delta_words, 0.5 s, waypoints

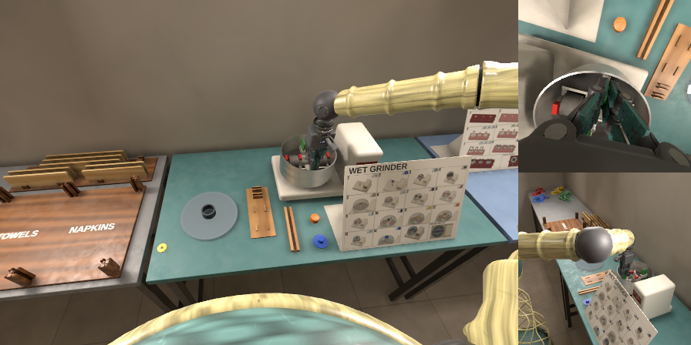R 199 592 617, -1 100 0, -100 -1 -9, 5. Base. Camera 1616, 0 72 69, 100 0 0

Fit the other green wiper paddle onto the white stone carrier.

R right 1 down 12 ccw 1 close 5 B500500500
